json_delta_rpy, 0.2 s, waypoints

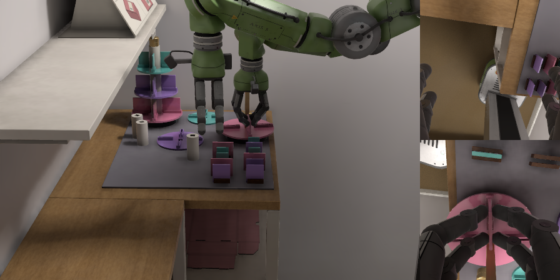R 421 -107 80, 4 -9 -100, 94 34 1, 2, tips 18 -9 147, 18 10 147, -18 9 146, -18 -9 147. L 430 301 232, 0 0 -100, 30 -95 0, 126, tips 18 74 147, 18 -74 147, -18 -74 147, -18 74 147. Base. Camera 88 1607 721, 23 -90 -37, -97 -25 -1

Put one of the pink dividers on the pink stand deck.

{"right": {"position": {"x": 0.0, "y": -0.3, "z": -0.5}, "grip": 0.11, "thumb": {"thumb_x": 0.0, "thumb_y": -6.4, "thumb_z": 0.0}, "index": {"index_x": 0.0, "index_y": 5.3, "index_z": 0.0}, "middle": {"middle_x": 0.0, "middle_y": 6.4, "middle_z": 0.0}, "ring": {"ring_x": 0.0, "ring_y": -6.4, "ring_z": 0.0}}, "left": {"position": {"x": 0.4, "y": 0.2, "z": -0.5}, "rotation": {"roll": 0.3, "pitch": -0.2, "yaw": -0.1}}, "base": {"forward": 0.2, "left": 0.3, "turn_left": 0.0}}
